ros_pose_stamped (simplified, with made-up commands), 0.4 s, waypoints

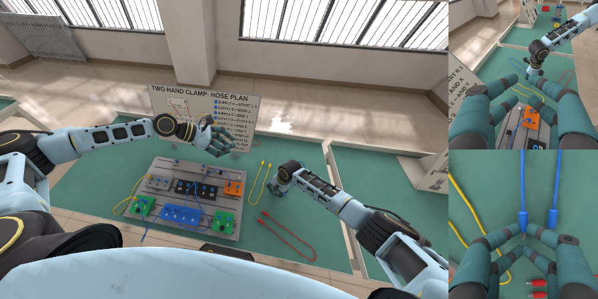R 457 -190 16, 0 0 -100, -55 -83 0, 5, tips 18 -10 130, 19 12 130, -19 5 130, -19 -6 130. L 456 60 341, 22 -84 -50, -97 -25 0, 13, tips 18 15 131, 19 -15 131, -19 -15 131, -19 14 131. Base. Camera 127 14 765, 58 11 -81, 18 -98 0
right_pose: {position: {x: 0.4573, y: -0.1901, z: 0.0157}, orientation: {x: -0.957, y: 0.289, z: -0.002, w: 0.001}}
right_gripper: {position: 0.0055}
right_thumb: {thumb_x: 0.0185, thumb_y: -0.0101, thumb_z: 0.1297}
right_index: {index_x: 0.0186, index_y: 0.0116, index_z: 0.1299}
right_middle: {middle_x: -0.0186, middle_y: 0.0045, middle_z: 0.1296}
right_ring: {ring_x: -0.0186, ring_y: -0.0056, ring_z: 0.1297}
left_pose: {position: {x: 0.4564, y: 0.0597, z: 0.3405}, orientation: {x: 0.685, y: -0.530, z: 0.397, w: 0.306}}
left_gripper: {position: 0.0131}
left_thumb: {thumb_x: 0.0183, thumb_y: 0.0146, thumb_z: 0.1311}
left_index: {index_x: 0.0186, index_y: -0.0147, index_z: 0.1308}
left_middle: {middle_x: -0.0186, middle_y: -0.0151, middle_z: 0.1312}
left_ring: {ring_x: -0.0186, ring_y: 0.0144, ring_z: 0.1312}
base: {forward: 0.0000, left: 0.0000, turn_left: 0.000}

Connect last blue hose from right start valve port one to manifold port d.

right_pose: {position: {x: 0.4619, y: -0.1668, z: 0.0839}, orientation: {x: -0.996, y: 0.078, z: -0.031, w: 0.000}}
right_gripper: {position: 0.0000}
right_thumb: {thumb_x: 0.0185, thumb_y: 0.0065, thumb_z: 0.1215}
right_index: {index_x: 0.0186, index_y: -0.0137, index_z: 0.1160}
right_middle: {middle_x: -0.0186, middle_y: -0.0195, middle_z: 0.1140}
right_ring: {ring_x: -0.0186, ring_y: 0.0187, ring_z: 0.1141}
left_pose: {position: {x: 0.4557, y: 0.0592, z: 0.3403}, orientation: {x: 0.685, y: -0.530, z: 0.397, w: 0.306}}
left_thumb: {thumb_x: 0.0183, thumb_y: 0.0153, thumb_z: 0.1317}
left_index: {index_x: 0.0186, index_y: -0.0147, index_z: 0.1316}
left_middle: {middle_x: -0.0186, middle_y: -0.0155, middle_z: 0.1313}
left_ring: {ring_x: -0.0186, ring_y: 0.0148, ring_z: 0.1313}
base: {forward: 0.0000, left: 0.0001, turn_left: 0.000}
